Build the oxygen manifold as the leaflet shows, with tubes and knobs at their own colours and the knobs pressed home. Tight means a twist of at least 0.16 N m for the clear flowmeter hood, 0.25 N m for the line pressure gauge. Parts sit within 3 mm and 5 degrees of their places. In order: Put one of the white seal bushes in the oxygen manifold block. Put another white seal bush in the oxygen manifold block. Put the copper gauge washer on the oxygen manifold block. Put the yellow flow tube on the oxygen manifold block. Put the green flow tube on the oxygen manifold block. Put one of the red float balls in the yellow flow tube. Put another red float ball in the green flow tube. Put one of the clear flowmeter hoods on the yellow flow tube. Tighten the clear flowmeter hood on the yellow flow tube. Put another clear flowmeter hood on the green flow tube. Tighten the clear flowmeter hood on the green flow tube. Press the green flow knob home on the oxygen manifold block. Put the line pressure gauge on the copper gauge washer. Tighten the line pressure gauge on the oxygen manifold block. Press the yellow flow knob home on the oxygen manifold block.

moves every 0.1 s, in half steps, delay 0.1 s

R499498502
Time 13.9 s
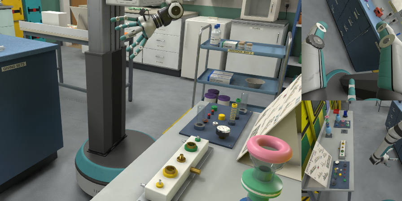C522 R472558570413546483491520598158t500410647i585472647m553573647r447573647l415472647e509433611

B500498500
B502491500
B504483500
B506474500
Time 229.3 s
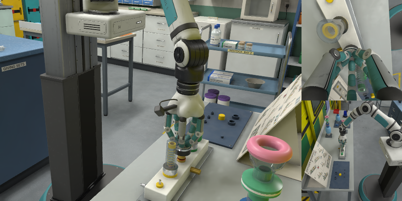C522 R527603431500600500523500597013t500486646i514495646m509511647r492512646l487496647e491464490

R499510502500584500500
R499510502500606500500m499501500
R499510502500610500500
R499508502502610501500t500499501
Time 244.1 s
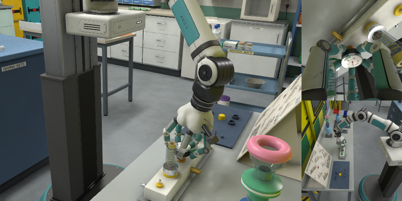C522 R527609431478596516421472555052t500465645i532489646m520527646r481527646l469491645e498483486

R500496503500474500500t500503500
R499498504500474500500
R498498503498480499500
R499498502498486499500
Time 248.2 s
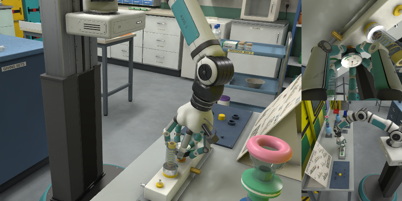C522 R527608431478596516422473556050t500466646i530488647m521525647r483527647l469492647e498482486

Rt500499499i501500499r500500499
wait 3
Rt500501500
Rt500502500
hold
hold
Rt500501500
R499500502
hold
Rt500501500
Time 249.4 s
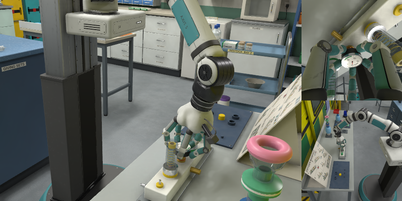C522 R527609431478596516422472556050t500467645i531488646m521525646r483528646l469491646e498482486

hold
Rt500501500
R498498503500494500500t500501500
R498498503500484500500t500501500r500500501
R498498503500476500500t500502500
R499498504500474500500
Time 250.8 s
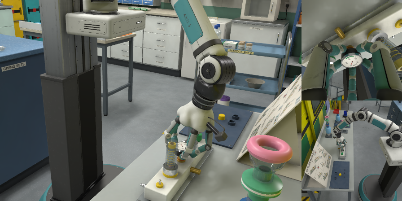C522 R527609431474596511411472535051t500466647i532488646m521526646r482527646l469492646e499481487

Rt500500499i496502500m497497500r503495500l505501500
Rt500503499i498501499m499499499r501498499l503501499
Rt500512495i487505494m492489494r508488493l515504493
Rt500520492i475508487m485480488r515478486l526508486
R499498502t500525488i468510481m481474482r519473480l533510480
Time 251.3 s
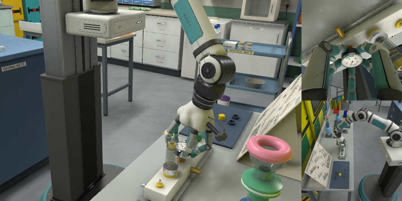C522 R527609431474596511411472535047t500467647i530490647m519525646r483525647l471491647e499481487

Ri469510482r519473481l532509481
hold
Rt500523489
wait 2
R499496502499514502500
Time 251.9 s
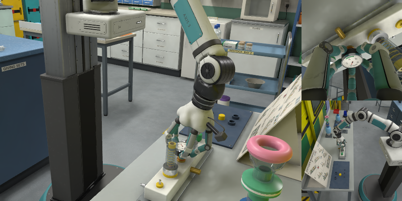C522 R527609431475596510410473535045t500468646i529490646m518524646r484524646l472492646e499481487

R497496500499528502500
R497496500500530500500
R498496499502528501500m479476482r516472481l531506481
R498496499500520503500
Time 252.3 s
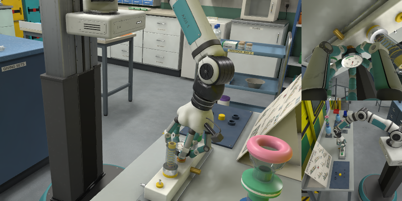C522 R527609431477596513416473548045t500468646i529489646m520523646r486525646l472494646e498481487

R497496500502514501500i470513482m477477482r515471481l531505481
hold
hold
Rt500518492i477511488m483482488r512478487l525504487
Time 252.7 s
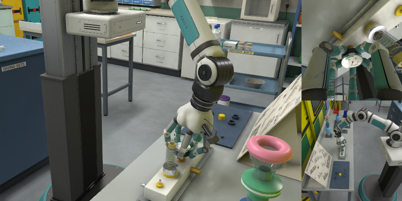C522 R527609431478596516421473555045t500468646i529489646m520523646r486525646l472494646e498482486

Rt500506498i492504497m493494497r504492497l509501497
Rt500499500i499500500m500500501r499500500l499500500
Ri500499500m500501500
R497498500r500500499
Rt500500499i501500500m500501499r500500499l501499499
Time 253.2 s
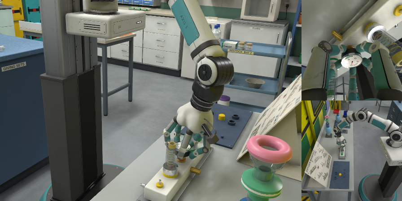C522 R527609431478596516421473555049t500466646i530487646m521524646r484527647l469493647e498482486

Rt500498499i503500499m501502499r499501499l500499499
Rt500498500i503500500
Ri502500500m501501500l500499499
Ri500501500
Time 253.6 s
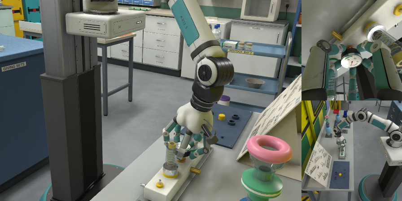C522 R527609431478596517422472556053t500464646i533488646m522526646r483528646l468492646e498483486

Rt500501500i499500500
Rt500502500
hold
R499494502
R499474502
R498450503498498499500t500499500i501502501m498502501r498498501l501498501
R499422504495494489500i497503501m496499501r500495501l504499501
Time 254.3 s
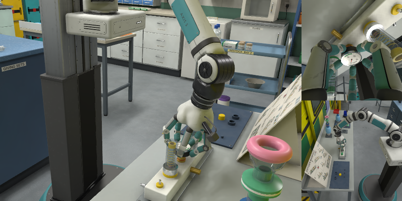C522 R527604431478596516421473555052t500465646i532488646m522527646r483528646l469492646e497478487

R502408511492490480500
R514414536487486474500i495502500m497497500r502495500l505501500
R530432565483484471500i495502500m497496500
R544458587477484474500t500505499i493503497m495494497r504494497l507502497
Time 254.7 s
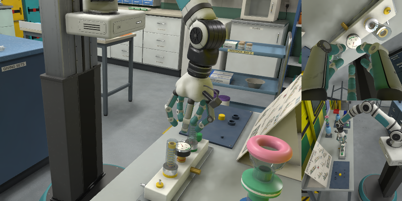C522 R530588436492599507414489550048t500464646i529490647m518525647r483523647l473491647e493461493

R548480595474484477500t500515495i482506491m488485491r512484491l518506491
R548498599474484477500t500502500i500500501m499499500r500501500l499500500
R546506598474484477500t500500502i505498503
R547512597476484476500t500499503m505507505
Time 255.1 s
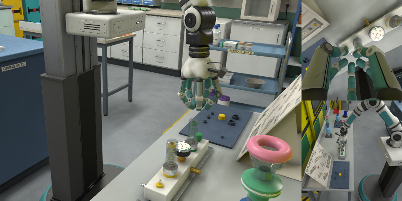C522 R541585456510599488409514539030t500472645i520494644m512517643r489516644l481494643e492444508

R548516595477482474500
R548520595478482472500t500508497i489504495m493491496r506491496l511503496
R548524595482484473500t500501500i501500500m501500500r499500501l500500501
R548526595491484481500i502499501m502502501r498502501l498499501
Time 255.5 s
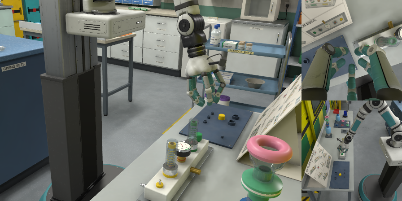C522 R553589478533591474410539521028t500476645i520493644m512517645r488517644l480494644e498440520

R551526594500482493500
R552526590510482510500
R553526588518482523500
R552528590519484528500i501500500
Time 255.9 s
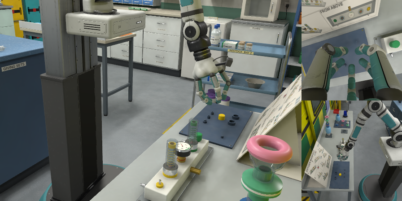C522 R563595496533592481407536512038t500473647i525491647m516521647r484522646l475492646e505443526

R550530589517484531500
R550528586514482532500
R545526578513482531500
R535522561510484527500
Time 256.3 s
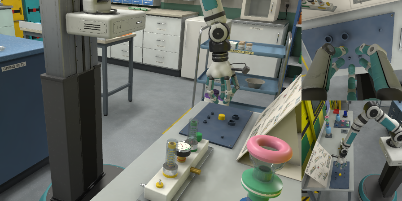C522 R573602515512599495401512502038t500473647i526491647m516522647r484522646l475492646e516450534

R525516544508486520500
R511506522505490511500
R501500506
R497498498501500498500
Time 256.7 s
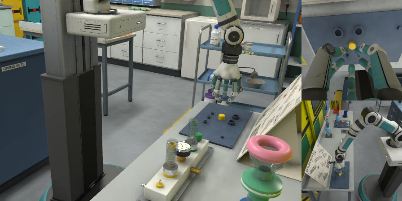C522 R578605524499600500400499494038t500473647i526491647m516522647r484522646l475492646e523457538

hold
R498502499
R498522499
R497544498500502500500
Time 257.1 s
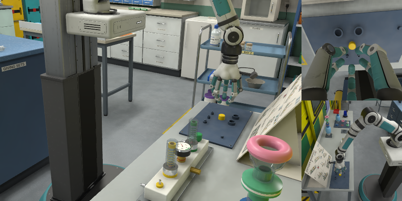C522 R578606523500600500400500494038t500473647i526491647m516522647r484522646l475492646e523457538

R498562496
R498568499500502500500
R498556499
R497540500
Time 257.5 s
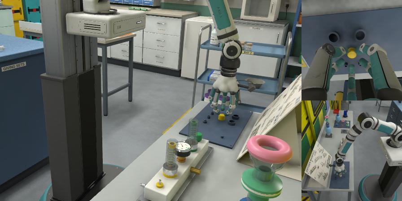C522 R578619523499600500400499496038t500473647i526491647m516522647r484522646l475492646e528467536

R496520499
hold
hold
R498498499t500502500i499501500m499498500r501499500l501500500
Rt500505500i495502500m497496500r503496500l504501500
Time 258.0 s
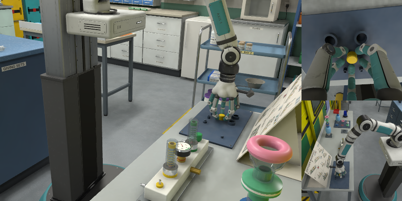C522 R578623523499600500400499496038t500473647i526491647m516522647r484522646l475492646e530471536

Rt500505500
Rt500505500i495501500m496496500r503496500l504502500
Rt500505500i495501500m496496500r503496500l504502500
Rt500505500i495502500m497495500r503496500l504502500
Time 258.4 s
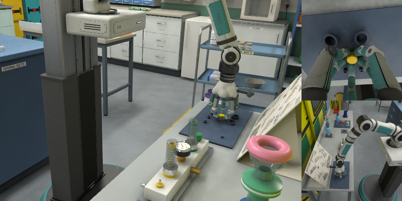C522 R578623523499600500400499496027t500479647i521493647m512517647r487518647l479493647e530471536

Ri495502500m497495500r503496500l505501500
Rt500500499i499500500m500499499r501500500l505501500
Rt500508496i490503495m493490494r506492495l509502496
Rt500521488i473509482m483476481r516478482l525508483
